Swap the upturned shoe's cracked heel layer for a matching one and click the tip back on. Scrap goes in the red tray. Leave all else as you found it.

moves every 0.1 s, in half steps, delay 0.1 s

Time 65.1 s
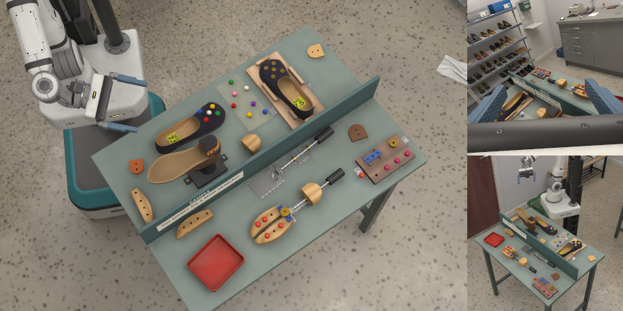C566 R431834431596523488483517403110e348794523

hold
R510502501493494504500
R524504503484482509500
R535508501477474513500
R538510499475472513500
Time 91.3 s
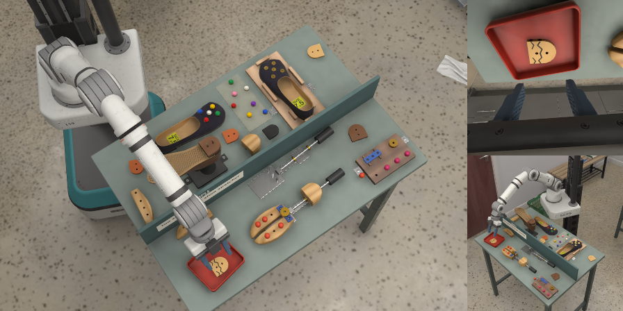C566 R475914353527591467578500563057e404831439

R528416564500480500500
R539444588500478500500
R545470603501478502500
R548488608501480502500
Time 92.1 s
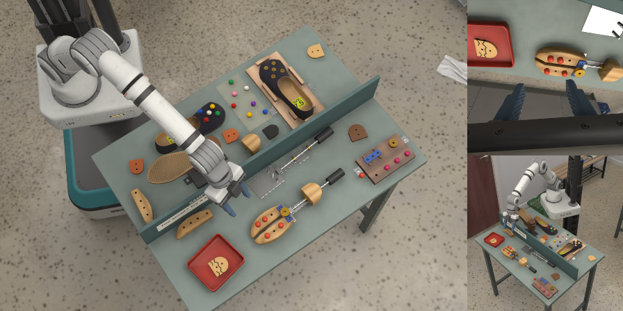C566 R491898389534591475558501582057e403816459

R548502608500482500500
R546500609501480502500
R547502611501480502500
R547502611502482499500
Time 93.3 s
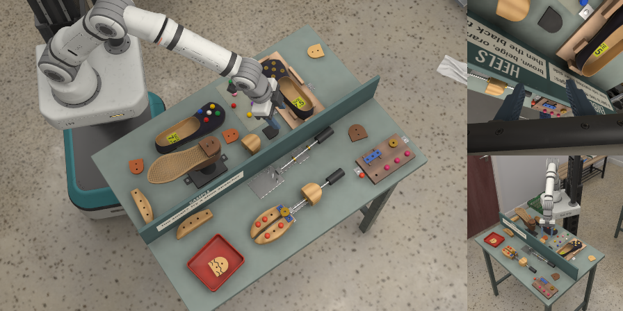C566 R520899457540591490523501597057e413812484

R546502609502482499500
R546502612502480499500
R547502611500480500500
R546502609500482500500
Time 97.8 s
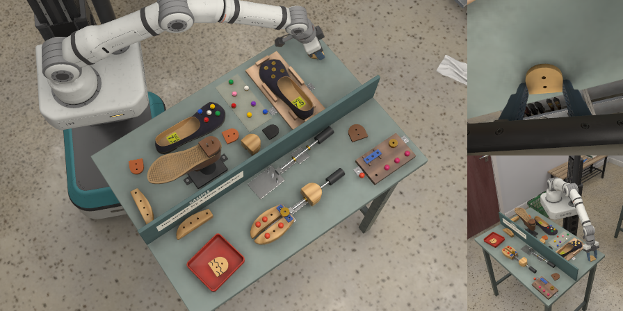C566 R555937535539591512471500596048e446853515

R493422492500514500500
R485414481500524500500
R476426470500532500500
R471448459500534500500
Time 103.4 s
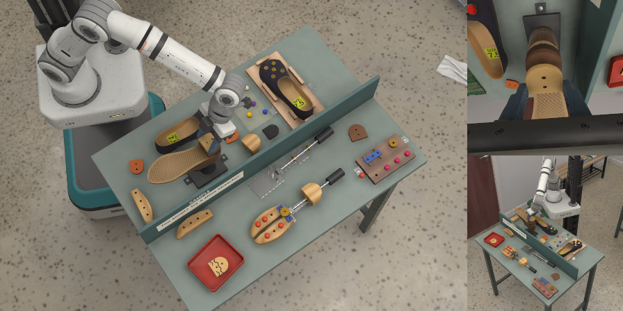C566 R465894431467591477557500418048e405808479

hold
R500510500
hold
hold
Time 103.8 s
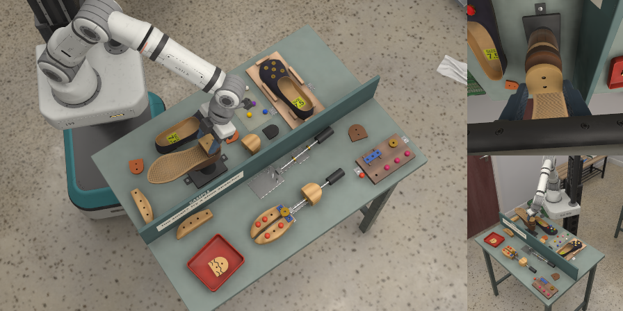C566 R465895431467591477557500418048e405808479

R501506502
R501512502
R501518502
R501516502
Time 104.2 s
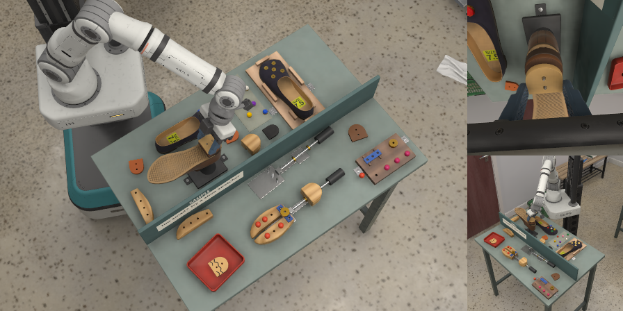C566 R465897431467591477557500418048e406809479

R500512500
hold
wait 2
R500500500501500502520
hold
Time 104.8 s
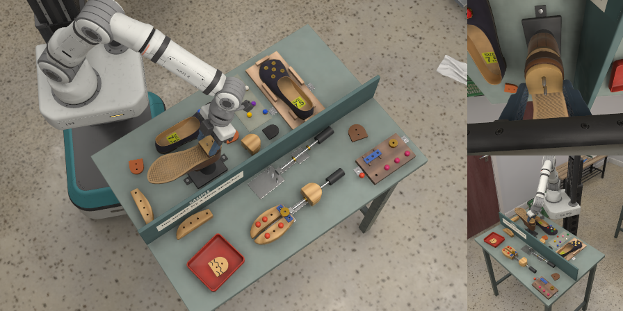C566 R465899431467591477557500418048e406809479

hold
hold
hold
hold
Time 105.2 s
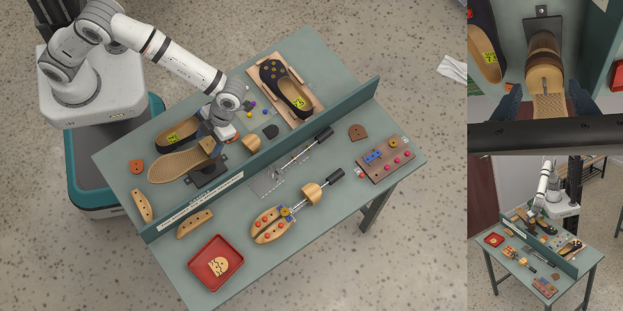C566 R465899431466591477557500418068e407809479

R500486500
R500462500
R505452509499498498500
R511460524500494500500
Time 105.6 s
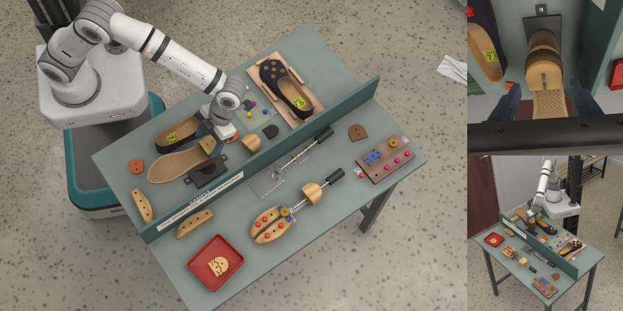C566 R465896431466591477557500418068e406809479

R516480533500486500500
R515496531498474501500
R513506527498464501500
R515512528498460501500
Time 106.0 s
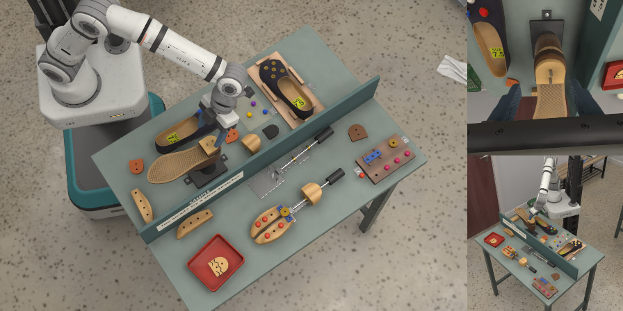C566 R468891437469591473565500424068e404807483

R518514529500462500500
R518516533500462500500
R518516536498462501500
R518520538498460501500
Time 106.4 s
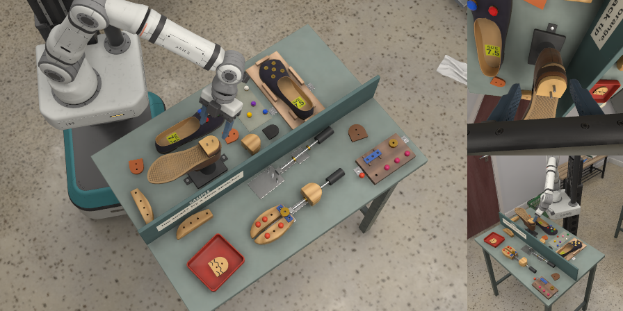C566 R471893443477591465583500444068e402805487

R520522537500460500500
R518522533500462500500
R517522532498462501500
R515524528498462501500
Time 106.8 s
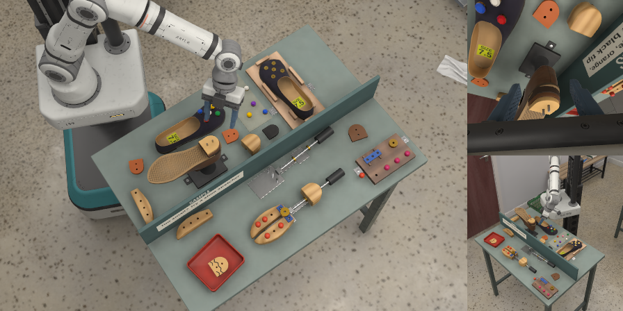C566 R475898450487590459595500469068e401804491

R515528528500462500500
R515536528500462500500
R516548525500460500500
R513558520500460500500
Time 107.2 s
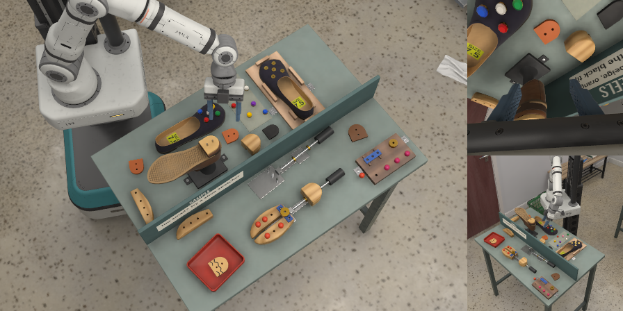C566 R479904456498590456600500496068e401803494

R509564513499462498500
R506568506499462498500
R504568503497462499500
R504564500498464501500
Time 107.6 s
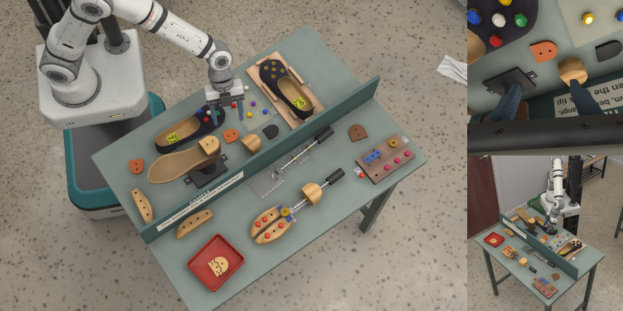C566 R481916459511589457597500524068e404805494

R503546501500474500500
R500522500
R500504500
hold
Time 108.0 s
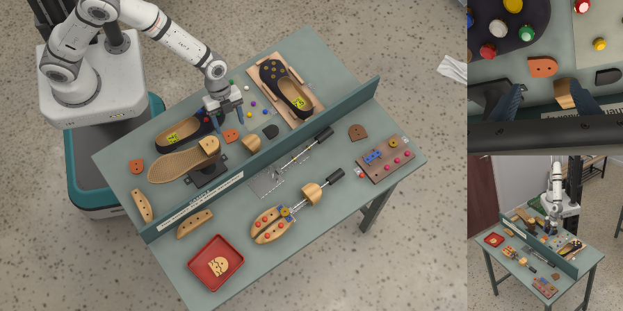C566 R481926459518589459591500541068e407807493

R500500500
R500508496
R503524489
R507538487
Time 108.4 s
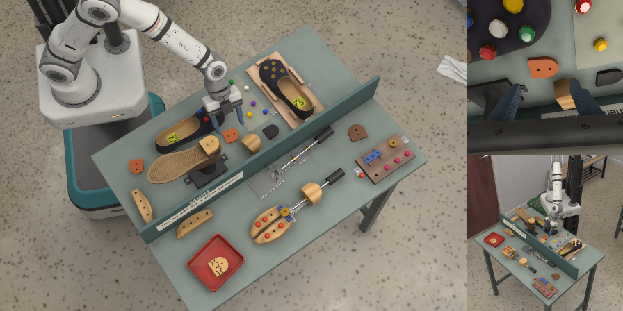C566 R481927459518589459591500541068e407807493

R505540488
R502534492
R501530497
R502522499
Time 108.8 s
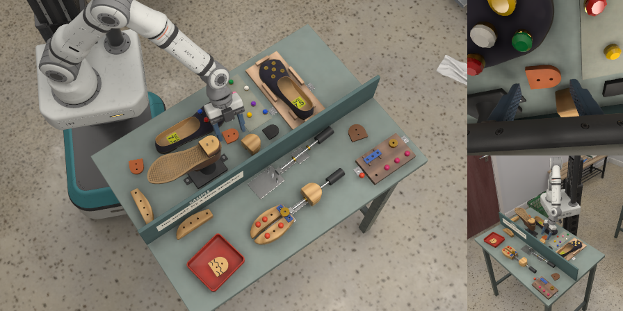C566 R482935456518589459591500541068e412811491

hold
hold
hold
hold
R500500500500500500475
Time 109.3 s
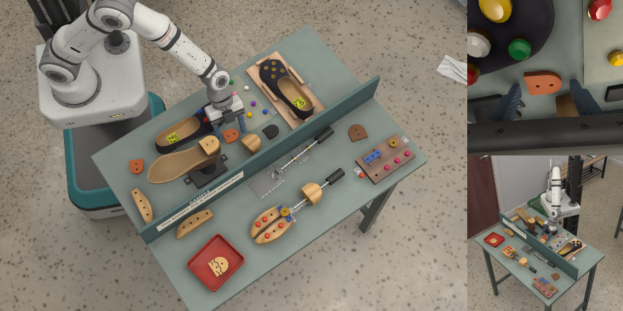C566 R482937456518589459591500541068e414812491

hold
hold
hold
hold
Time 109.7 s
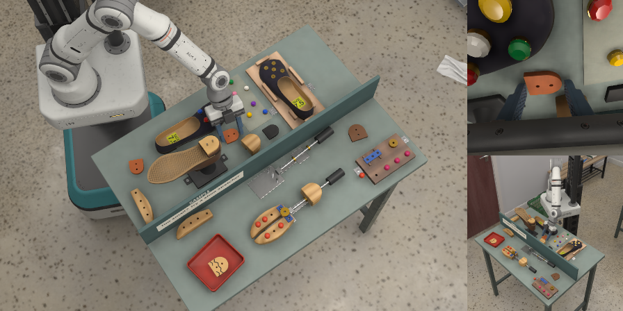C566 R483937456518589459591500541049e414812490

hold
hold
R500500500500500500495
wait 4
R500478500
R500452500
R500424500500498500500
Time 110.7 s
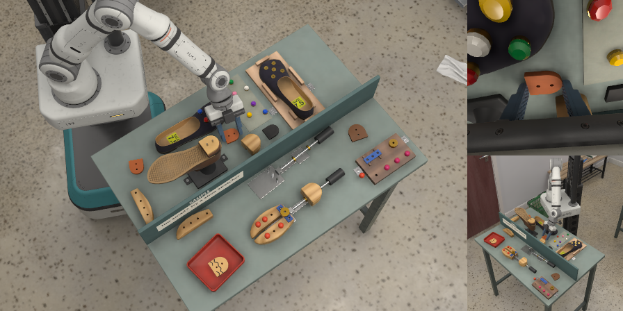C566 R483936456518589459591500541047e414812491

R500408500500494500500
R500396500500494500500
R500390500500492500500
R498390496500492500500
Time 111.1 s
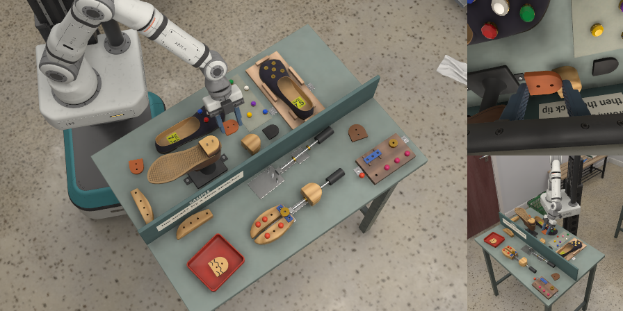C566 R483918456520589459590500544047e402804492

R496392489500492500500
R485400472500492500500
R478410455500490500500
R463436433500490500500
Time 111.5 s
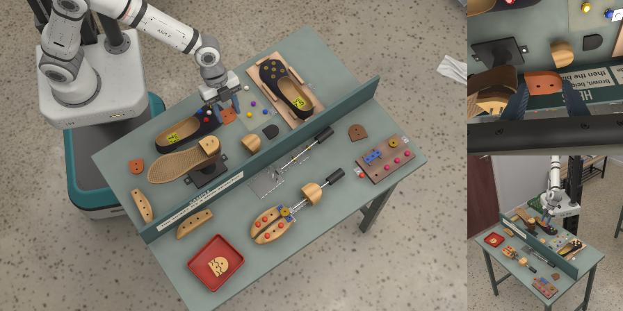C566 R481896454522589460587500549047e389798494

R455462418500490500500
R451488411500492500500
R455502418498492501500
R470520450
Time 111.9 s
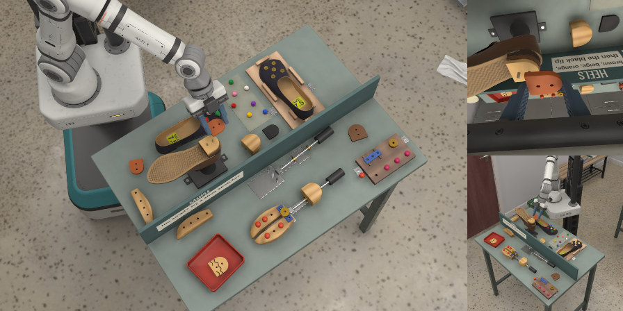C566 R473887439525589463583499555047e380795491

R487530480
R499526498500500500500
hold
hold
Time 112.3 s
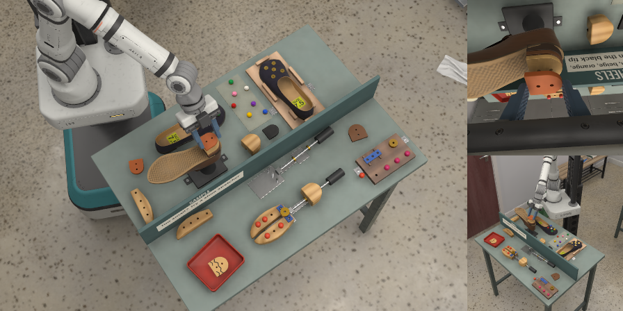C566 R469892432526589462582500557047e380796489

hold
R500504500
R500506500
R500510500
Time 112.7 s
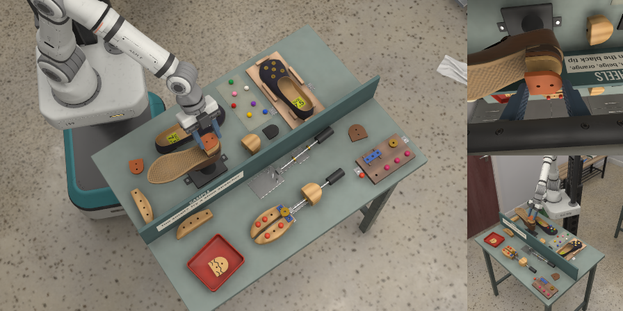C566 R469892432526589463582500557047e380796489

R501510502
R500512500
R500512500
R500518500
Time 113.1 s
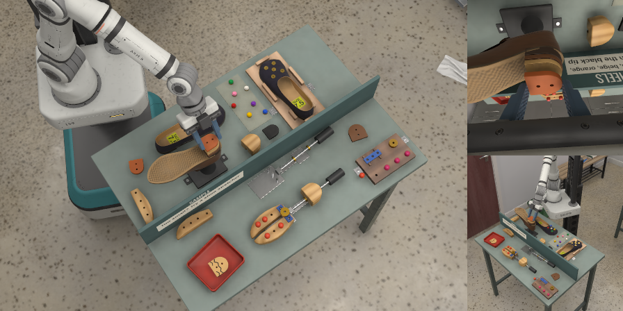C566 R469894432526589462582500557047e381796489

R500524500
hold
hold
R500522500
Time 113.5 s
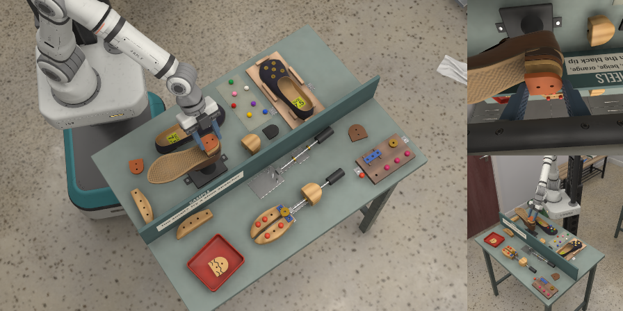C566 R469894432527588462582500557047e381796489

hold
hold
R500500500
R499500503
hold
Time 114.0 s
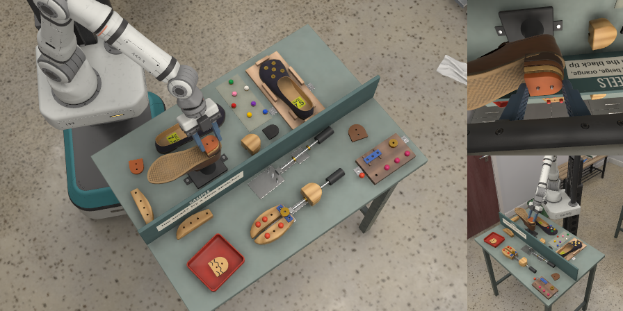C566 R469897432526589463582500557047e382796488

R499502503
R500504500
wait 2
R500502500501500502519
hold
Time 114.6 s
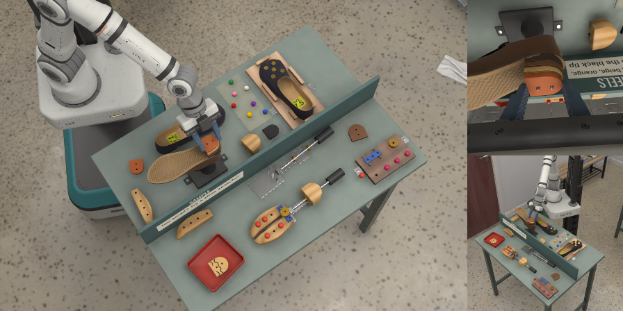C566 R469897432526589462582500557047e382796488

hold
hold
R500498500
hold
R500484500
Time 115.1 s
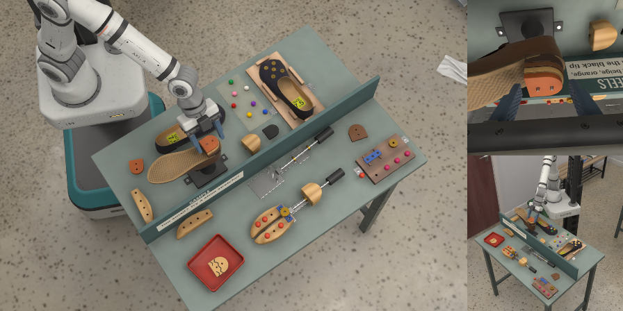C566 R469897432525589463582500557066e382797488

R500460500
R511444508
R530446522
R555472538
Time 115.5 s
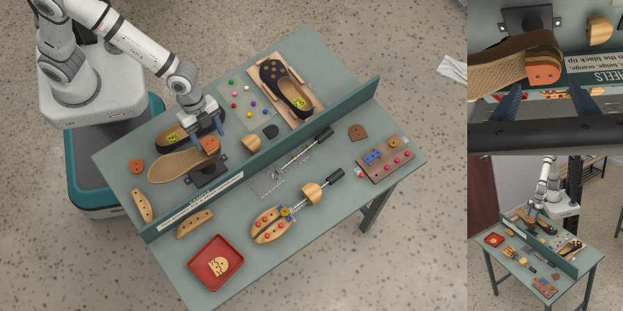C566 R469890433526589463582500557066e380796489

R573510549499500498500
R583542555
R586554557
R585558558
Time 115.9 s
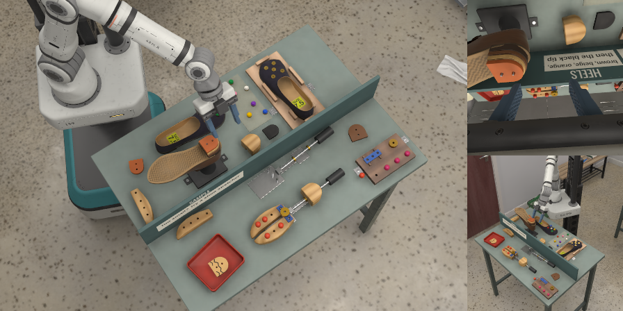C566 R483890442526589462582500557066e388798490

R584558557499500498500
R583560555
R580562554
R571572550
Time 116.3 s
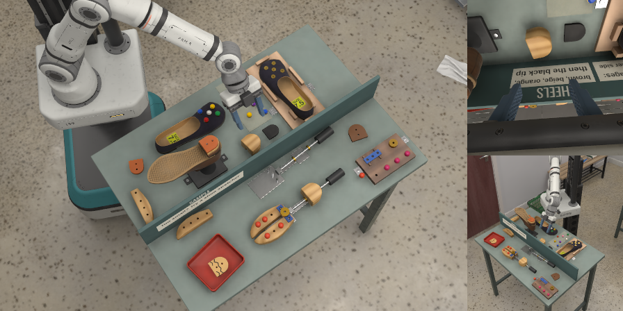C566 R500902453526589462583500556066e405806491

R559584541
R540586526499500498500
R518578513
R504554503
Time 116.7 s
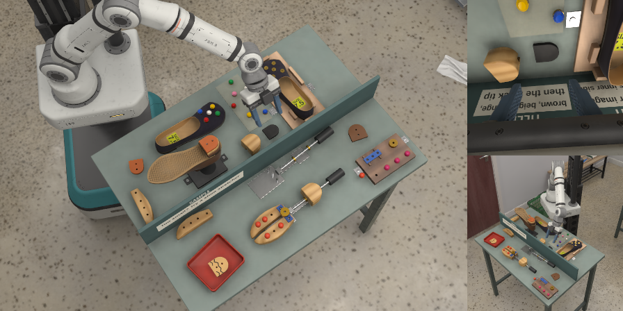C566 R513918462526588461583500556066e420816493

R500528500
hold
hold
hold
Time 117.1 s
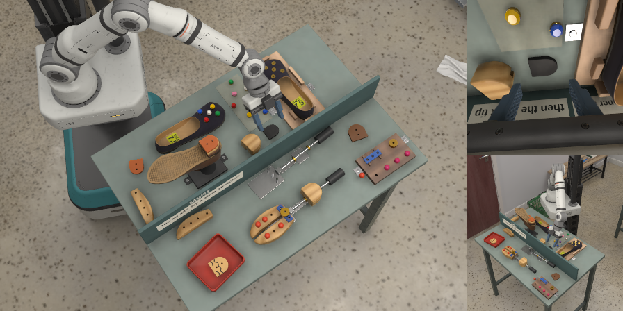C566 R513926462527588461583500557066e423819493

R503516494
R505532488
R507542487
R506536490
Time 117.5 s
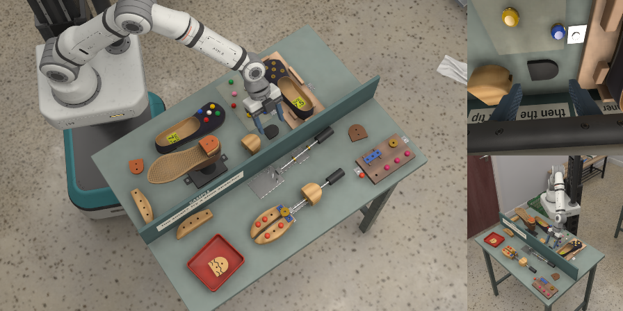C566 R514930461527588461582500557066e425821493

R503532494
R503526496
R500516500
hold
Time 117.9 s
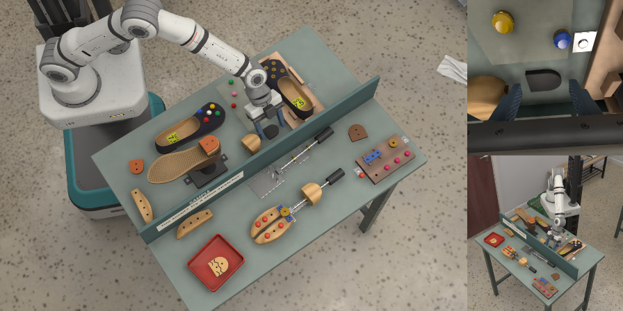C566 R515936460527588461583500557066e428825491

hold
hold
R500500500500500500468
hold
hold
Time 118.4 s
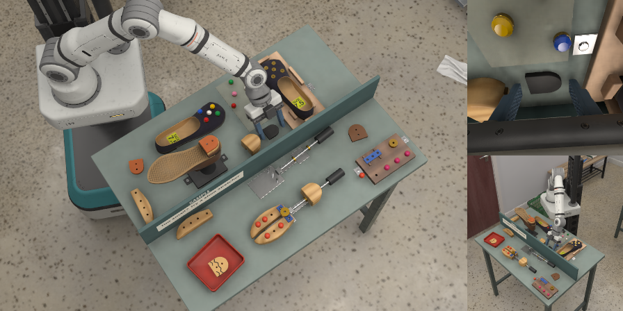C566 R515937460527588461582500557064e428825491

hold
hold
hold
hold
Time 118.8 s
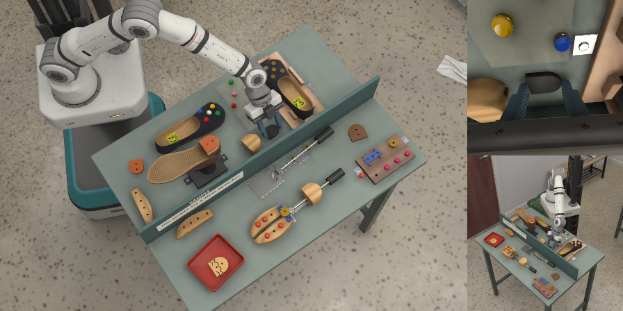C566 R515937460527588461582500557046e429825491

hold
R500476500
R500450500
R500420500
R497404499
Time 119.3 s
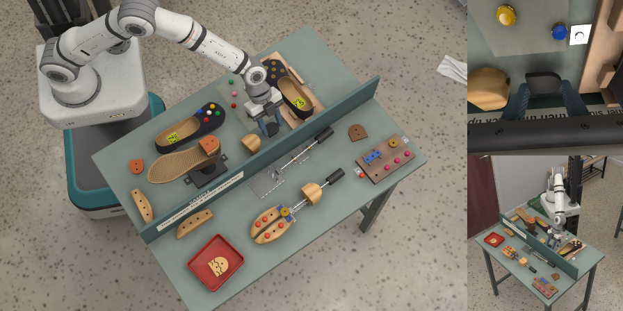C566 R515930460527588461582500557046e427823492

R485394490
R467396482
R449410469
R434422459
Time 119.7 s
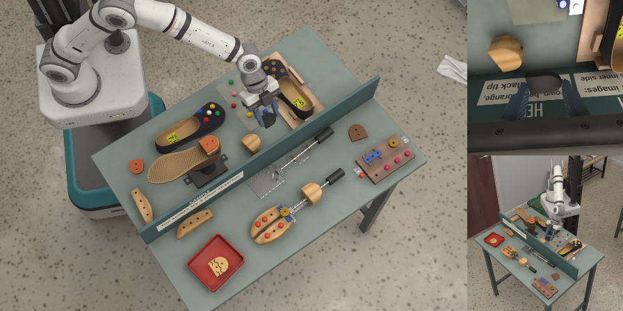C566 R510909457527588461582499557046e416814492

R420436450
R415442449
R412448448
R414450447
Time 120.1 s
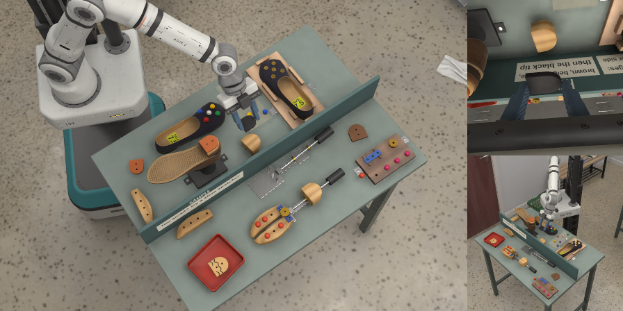C566 R494896448527588461582499557046e400803490

R411452446
R413456445
R417472450
R428494457
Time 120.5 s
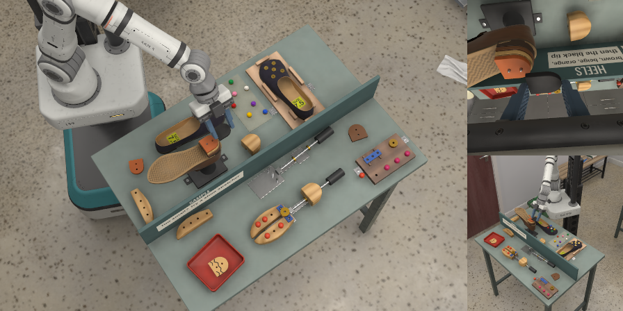C566 R476887436527588461582499557046e384797490

R456520474
R484532491
R499528498
hold
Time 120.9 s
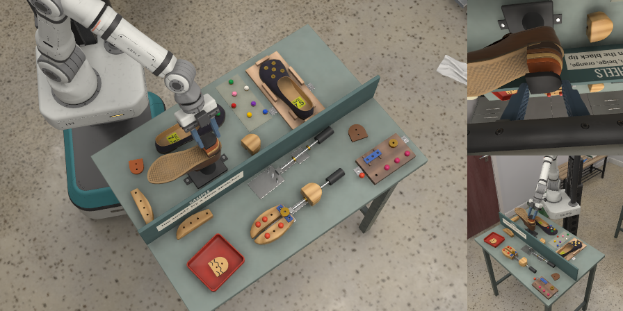C566 R469891432527588461582500557046e379795490

hold
hold
R501502502
R499506503
R499510503
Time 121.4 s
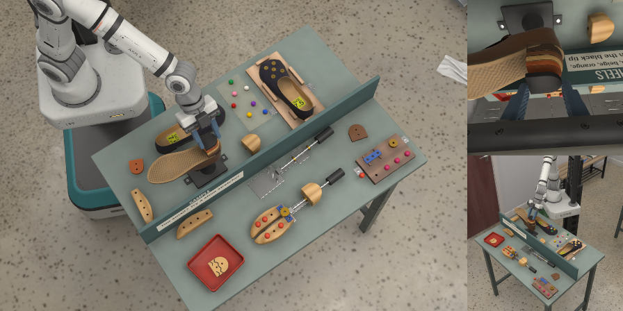C566 R469892432527588461583500556046e379796489

R500510500
R500510500
R500510500
R500514500
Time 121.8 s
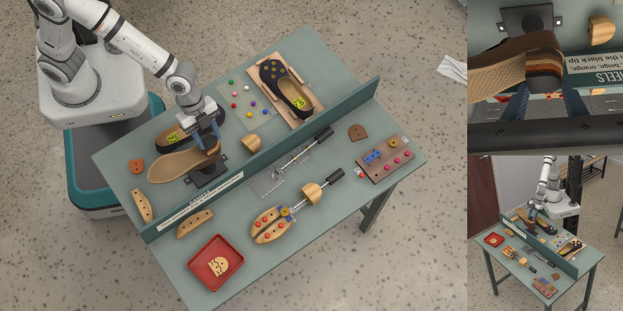C566 R469894432527588461583500556046e380796489

R500522500
R500528500
R500536500
hold
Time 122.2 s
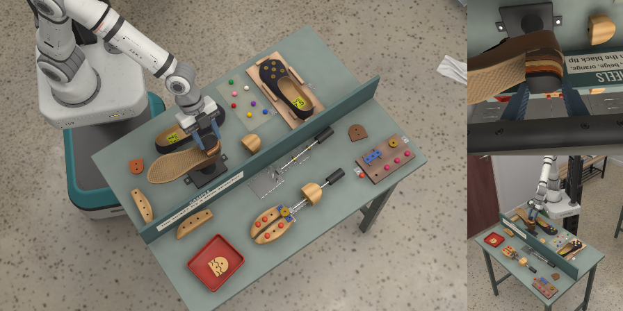C566 R469894432528587460582499557046e380796489

R500536500
hold
hold
R500524500
R500514500
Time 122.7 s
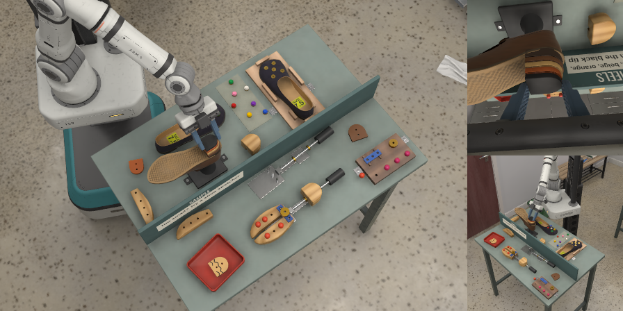C566 R469894432528587460582499557046e381796489

R500504500
R500496500
hold
R500496500
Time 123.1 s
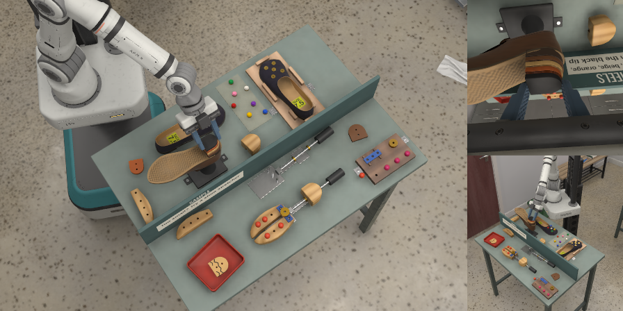C566 R469894432527588461582500557046e380796489

hold
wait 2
R500490500
R500484500
R500486500
